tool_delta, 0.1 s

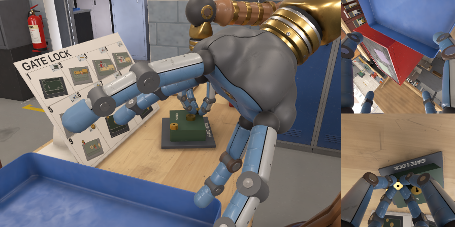R 78 358 807, 0 100 0, -87 0 -49, 17, tips 0 -18 178, 18 0 178, 0 18 178, -18 0 178. L -18 184 261, -72 64 -25, 53 75 40, 195, tips 0 110 179, 110 0 179, 0 -110 179, -110 0 179. Base. Camera 1274, -1 42 91, 100 2 0

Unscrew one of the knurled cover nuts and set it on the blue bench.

R500500500500500453485t500508495i488500493m500488493r513500493 L500500500t500500500m500500500 B500500500
